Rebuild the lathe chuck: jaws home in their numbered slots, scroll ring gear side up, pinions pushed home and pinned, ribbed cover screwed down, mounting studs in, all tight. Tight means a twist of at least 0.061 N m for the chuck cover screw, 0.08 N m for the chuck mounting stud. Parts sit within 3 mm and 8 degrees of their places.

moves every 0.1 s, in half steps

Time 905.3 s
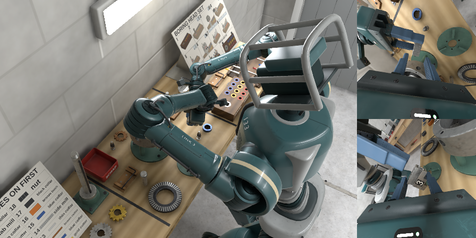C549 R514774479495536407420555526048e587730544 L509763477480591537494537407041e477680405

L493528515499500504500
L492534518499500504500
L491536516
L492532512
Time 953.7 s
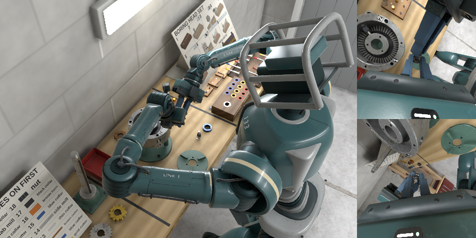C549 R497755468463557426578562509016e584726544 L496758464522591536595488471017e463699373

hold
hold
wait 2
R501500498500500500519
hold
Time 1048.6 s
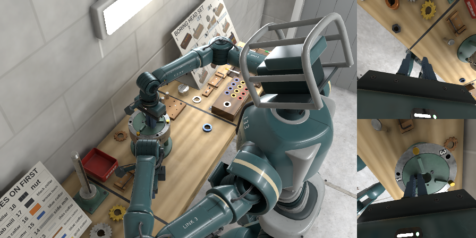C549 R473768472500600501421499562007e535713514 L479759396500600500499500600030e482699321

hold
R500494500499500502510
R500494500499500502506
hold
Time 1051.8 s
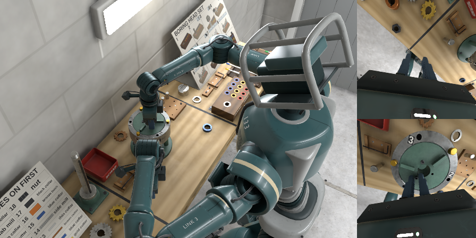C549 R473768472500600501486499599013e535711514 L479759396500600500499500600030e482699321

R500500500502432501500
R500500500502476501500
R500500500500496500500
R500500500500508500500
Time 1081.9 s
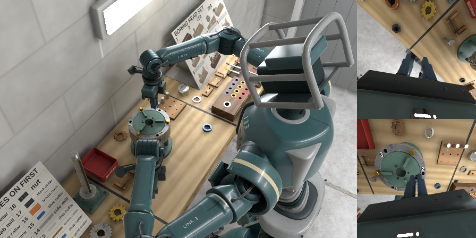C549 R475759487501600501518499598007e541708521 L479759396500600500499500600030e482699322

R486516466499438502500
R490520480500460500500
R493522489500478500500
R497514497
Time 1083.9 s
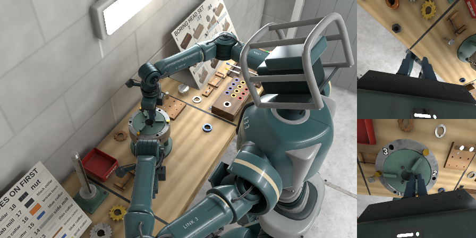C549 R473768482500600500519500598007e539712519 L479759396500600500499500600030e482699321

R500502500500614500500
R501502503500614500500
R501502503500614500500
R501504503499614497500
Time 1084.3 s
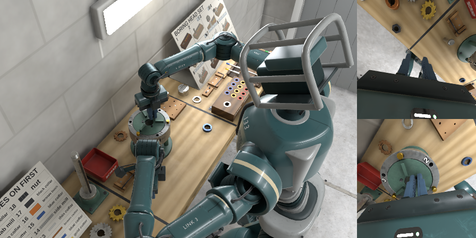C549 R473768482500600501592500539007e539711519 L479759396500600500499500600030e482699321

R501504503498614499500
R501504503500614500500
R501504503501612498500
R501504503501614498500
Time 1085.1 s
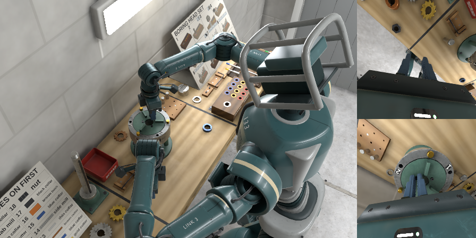C549 R473768482499600501524501403007e539712519 L479759396500600500499500600030e482699322

R502504501499614497500
R502504501499616497500
R502504501500616500500
R502504501500614500500
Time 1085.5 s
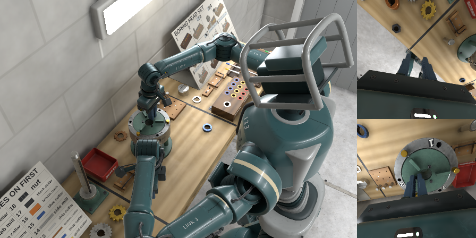C549 R473768482499600501441500419007e539713519 L479759396500600500499500600030e482699321

R502504501501612498500
R502502501499614497500
R502500501498614499500
R502500501500612500500
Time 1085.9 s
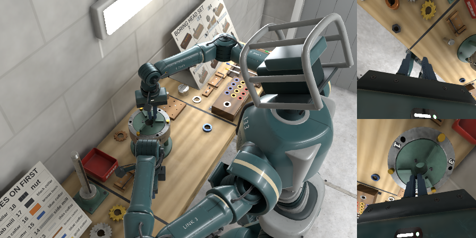C549 R473768482500600500400500492007e539713519 L479759396500600500499500600030e482699321

R502498501501614498500
R502496501501614498500
R502496501500606500500
R502496501500566500500
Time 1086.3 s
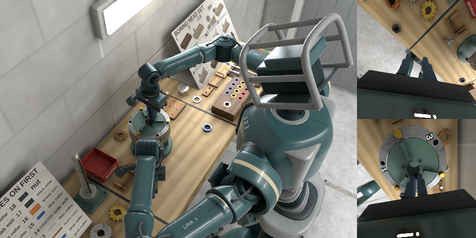C549 R473768482500600501424499566007e539714519 L478759396500600500499500600030e482699321

R500496500500524500500
hold
hold
R502496501500500500510
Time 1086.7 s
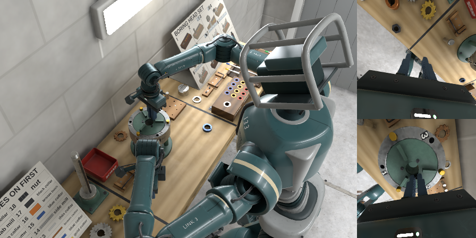C549 R473768482500600501427499569007e539714519 L479759396500600500499500600030e482699321

R502496501500500500506
hold
hold
R498500499500492500500
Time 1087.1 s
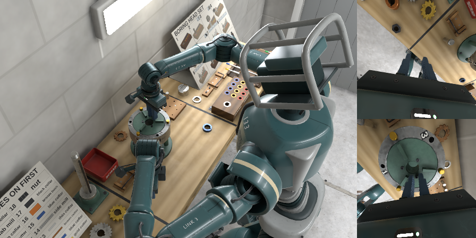C549 R474767482500600501427499568013e539714519 L479759396500600500499500600030e482699321

R500500500500450500500
R500500500500406500500
R500502500500386500500
R500502500500384500500
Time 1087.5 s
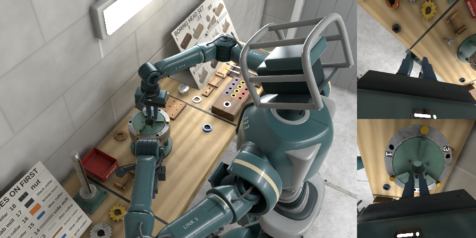C549 R473768482500600501401500517013e539713519 L479759396500600500499500600030e482699321

R500500500500382500500
R500500500500380500500
R500500500500382500500
R500500500500384500500
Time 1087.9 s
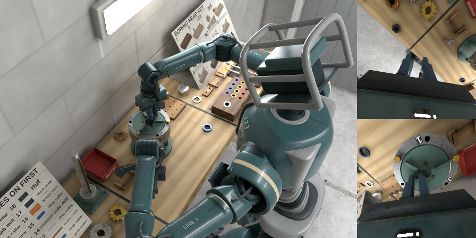C549 R474768482501600500433501426013e539713519 L479759396500600500499500600030e482699321

R500500500502382501500
R500502500500380500500
R500502500500382500500
R500502500500382500500
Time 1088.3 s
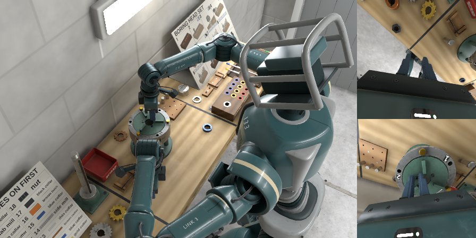C549 R474768482501600501506501400013e539713519 L479759396500600500499500600030e482699321

R500500500500384500500
R500500500500384500500
R500500500500382500500
R500500500500382500500
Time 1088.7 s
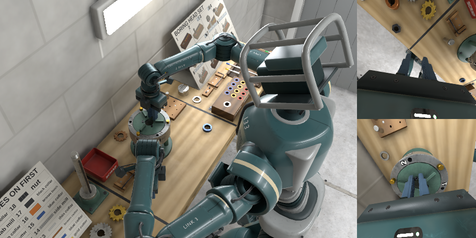C549 R474768482500600501587500451013e539712519 L479759396500600500499500600030e482699321

R500500500500380500500
R500500500500380500500
R500502500500382500500
R500502500500384500500
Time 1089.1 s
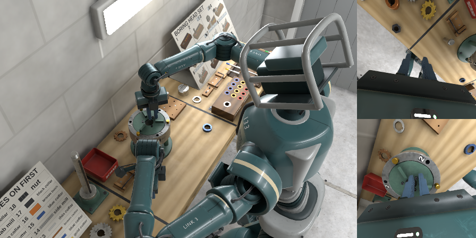C549 R473768482500600501593500538013e539712519 L479759396500600500499500600030e482699321

R500500500500384500500
R500500500500382500500
R500500500500382500500
R500502500501382498500
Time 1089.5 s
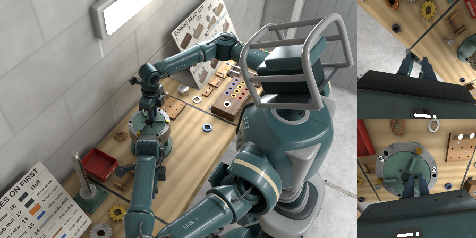C549 R474768482500600500539500592013e539712519 L479759396500600500499500600030e482699321

R500502500500382500500
R500500500500390500487
R500500500500432500500
R500500500500476500500
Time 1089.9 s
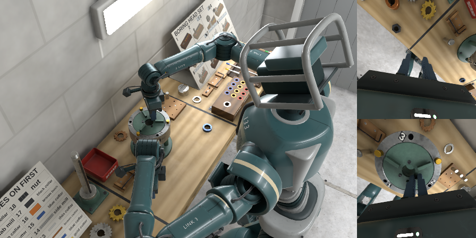C549 R474768482500600500466500594007e539712519 L479759396500600500499500600030e482699321

hold
R500500500502508501500
R500500500500552500500
R500500500500596500500
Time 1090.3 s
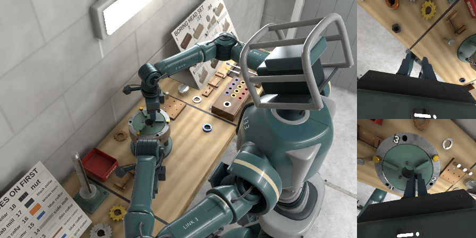C549 R474768482500600501481500598007e539712519 L479759396500600500499500600030e482699321

R500500500500614500500
R499500502500618500500
R499500502500620500500
R499500502500618500500
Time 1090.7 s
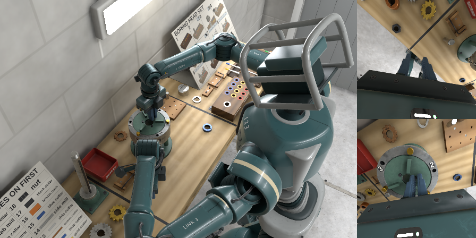C549 R473768482500600501572499570007e539712519 L479759396500600500499500600030e482699321

R499500502500618500500
R499500502500618500500
R501500503500618500500
R501500503500618500500
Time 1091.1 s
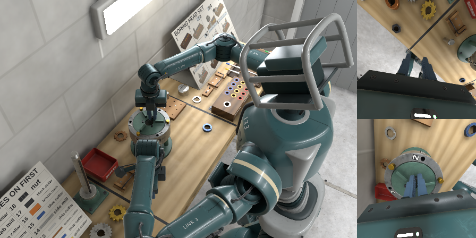C549 R473768482500600500599500488007e539713519 L479759396500600500499500600030e482699321

R501500503500620500500
R501500503500618500500
R503500503501618498500
R503500503501618498500
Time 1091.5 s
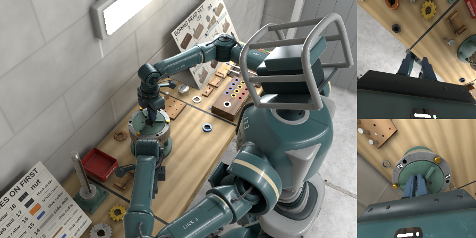C549 R473768482500600500561500421007e539713519 L479759396500600500499500600030e482699321

R503500503501618498500
R504500501500618500500
R504500501500618500500
R504500501499616497500
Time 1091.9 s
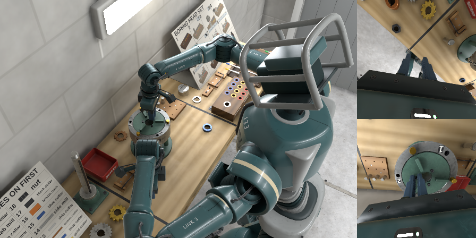C549 R473768482499600501467500406007e539714519 L479759396500600500499500600030e482699321

R504500501499618497500
R504500501501620498500
R503500499501618498500
R503500499500618500500
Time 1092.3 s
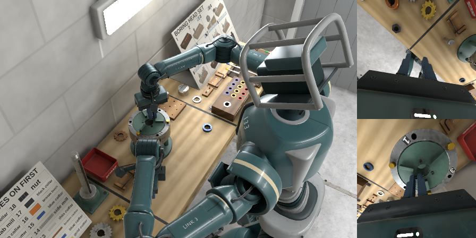C549 R473769482500600501405500468007e539715519 L479759396500600500499500600030e482699321

R503500499500618500500
R503500499498618499500
R503498499498616499500e498496499
R500498500498610499500
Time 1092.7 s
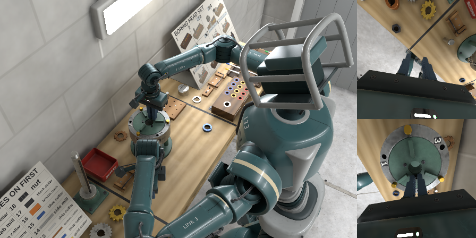C549 R473769482500600501415500553007e539715519 L479759396500600500499500600030e482699321

R500498500500568500500
R500498500500524500500
hold
hold
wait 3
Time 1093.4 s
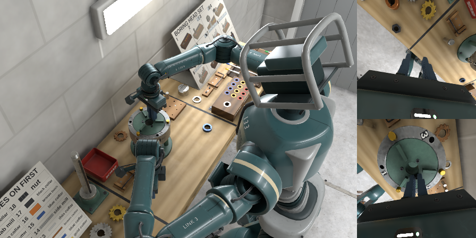C549 R473769482500600501428500569007e539715519 L479759396500600500499500600030e482699321

hold
R500496500
hold
hold
R500496500500500500510
R500496500500500500505
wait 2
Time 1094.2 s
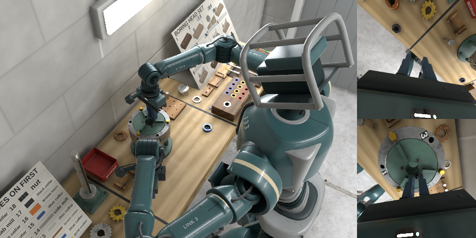C549 R473768482500600501428500569012e539715519 L479759396500600500499500600030e482699321

R500502500500472500500
R500502500500426500500
R500500500500394500500
R500500500500384500500
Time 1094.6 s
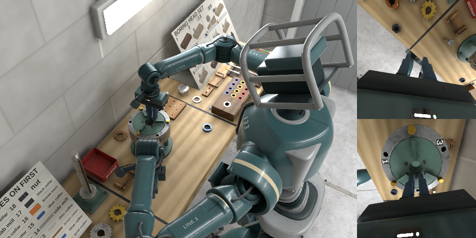C549 R473768482500600500404500528012e539714519 L479759396500600500499500600030e482699321

R500502500500382500500
R500502500500382500500
R500500500500382500500
R501500498500382500500
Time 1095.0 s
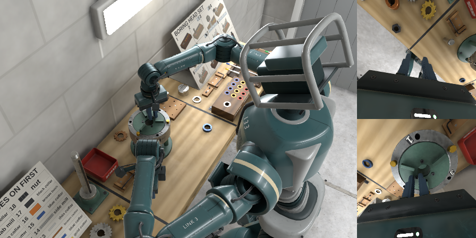C549 R473768482501600500418501442012e539714519 L479759396500600500499500600030e482699321

R501500498500382500500
R500500500499382502500
R499500502499382502500
R499500502502380501500
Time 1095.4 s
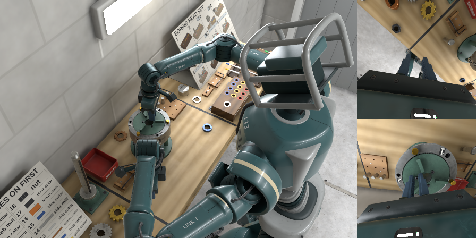C549 R473768482500600500493500400012e539713519 L479759396500600500499500600030e482699321

R500498500502380501500
R500500500500382500500
R500500500500384500500
R500500500500382500500
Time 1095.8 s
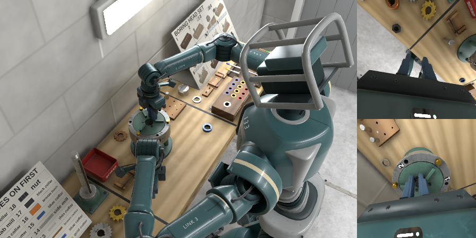C549 R473768482500600501566500425012e539713519 L479759396500600500499500600030e482699321

R500500500500382500500
R500500500500382500500
R500500500500382500500
R500500500500382500500
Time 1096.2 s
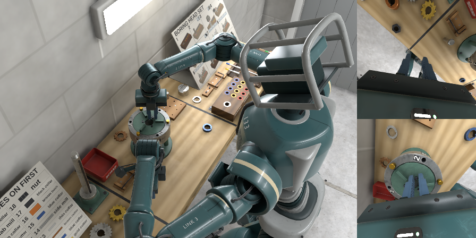C549 R473768482500600501599500516012e539712519 L479759396500600500499500600030e482699321

R500500500500382500500
R500500500500382500500
R500500500500380500500
R500500500500382500500
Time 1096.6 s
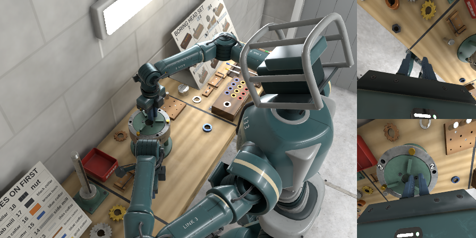C549 R473768482500600500549500587012e539712519 L479759396500600500499500600030e482699321

R500500500500382500500
R500500500500382500500
R500500500502408501488
R500500500502456501500
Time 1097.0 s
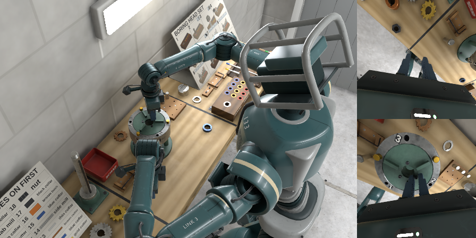C549 R473768482500600500476500597012e539712519 L479759396500600500499500600030e482699321

hold
hold
R500500500500526500500
R500500500500574500500
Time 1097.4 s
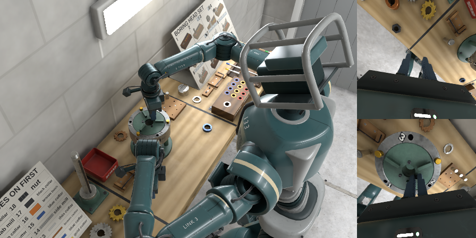C549 R473768482500600501473499596007e539712519 L479759396500600500499500600030e482699321

R500500500500608500500
R500500500498616499500
R499500502498618499500
R499500502500618500500
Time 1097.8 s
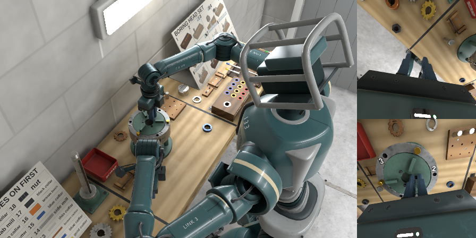C549 R473768482500600500545500589007e539712519 L479759396500600500499500600030e482699321

R499500502500618500500
R499500502500618500500
R501500503500618500500
R501500503500616500500
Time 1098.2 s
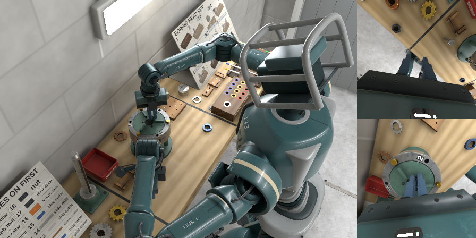C549 R473768482500600500599500510007e539713519 L479759396500600500499500600030e482699321

R501500503500618500500
R501500503501618498500
R501500503501618498500
R501500503501618498500
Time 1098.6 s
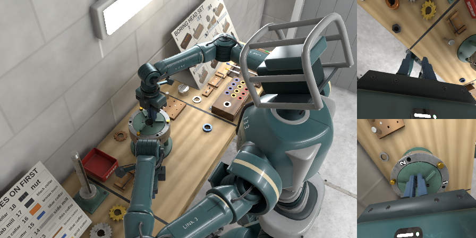C549 R473768482500600500570500429007e539713519 L479759396500600500499500600030e482699321

R501500503501620498500
R501498503503618499500
R502498501502618501500
R502498501500620500500
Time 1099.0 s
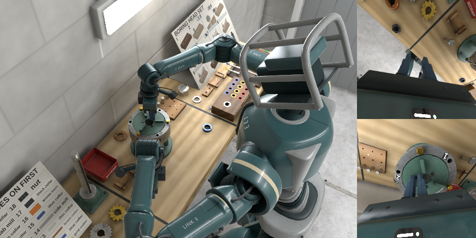C549 R473768482500600501488501401007e539714519 L479759396500600500499500600030e482699321

R502498501500618500500
R502498501500618500500
R502498501500618500500e498494499
R502498501498618499500
